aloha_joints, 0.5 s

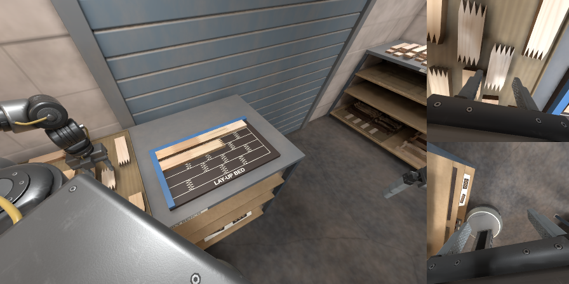R joints 119 42 -122 108 -72 17 153, 506 -330 231, 0 0 -100, 0 -100 0, 110. L joints 84 105 -104 120 -72 -8 -21, 216 591 79, 0 0 -100, 82 -57 0, 58. Torso joints 804. Base. Head 29 49. Camera 119 38 647, 58 32 -75, 48 -88 0
[1.469, 1.837, -1.812, 2.097, -1.264, -0.141, -0.367, 0.53, 2.083, 0.730, -2.131, 1.882, -1.264, 0.295, 2.662, 1.00, 0.804, 0.000, 0.000, 0.000, 0.502, 0.847]

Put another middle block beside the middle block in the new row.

[1.427, 1.794, -1.918, 2.048, -1.121, -0.186, -0.397, 0.53, 2.083, 0.729, -2.131, 1.882, -1.264, 0.296, 2.662, 1.00, 0.804, 0.000, 0.000, 0.000, 0.502, 0.847]
